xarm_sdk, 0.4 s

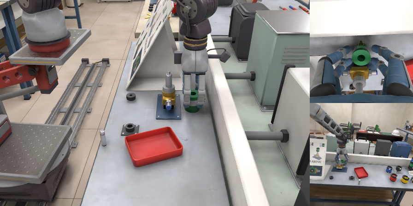R 874 -331 42, 1 0 -100, 7 -100 0, 48, tips 18 -32 147, 18 32 147, -18 32 147, -18 -32 147. Base. Camera 866 -1019 463, -12 83 -54, 99 13 -2
arm.set_servo_cartesian([873.7, -331.0, 41.7, 179.8, -0.3, 4.1])
arm.set_gripper_position(326)
arm.move_thumb(18.4, -32.1, 146.9)
arm.move_index(18.4, 32.3, 146.8)
arm.move_middle(-18.4, 32.1, 146.7)
arm.move_ring(-18.4, -32.3, 146.6)
base.move(0.0, 0.0, 0.0)

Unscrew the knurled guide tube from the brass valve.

arm.set_servo_cartesian([872.3, -330.5, 80.3, 179.8, -0.3, -1.4])
arm.set_gripper_position(300)
arm.move_thumb(18.4, -30.1, 146.9)
arm.move_index(18.4, 30.3, 146.8)
arm.move_middle(-18.4, 30.1, 146.7)
arm.move_ring(-18.4, -30.3, 146.6)
base.move(0.0, 0.2, 0.0)
